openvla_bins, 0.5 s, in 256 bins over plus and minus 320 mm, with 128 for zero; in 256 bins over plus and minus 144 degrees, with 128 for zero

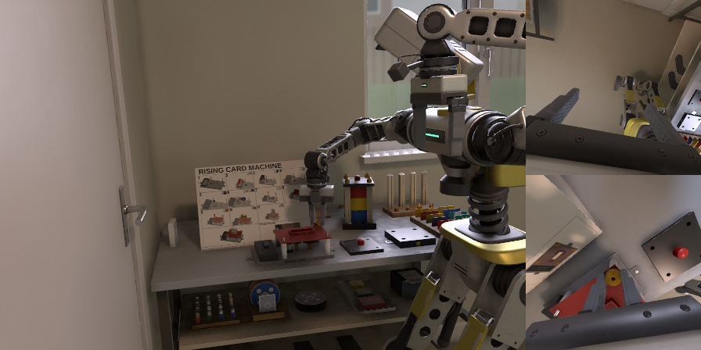R 186 156 1490, 6 98 19, 96 0 -27, 25. L 312 -55 795, 5 98 19, -14 -18 97, 110. Base. Camera 1293, -6 -98 -19

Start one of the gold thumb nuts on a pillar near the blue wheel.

128 128 128 128 128 128 92 128 128 128 128 128 128 255 128 128 128
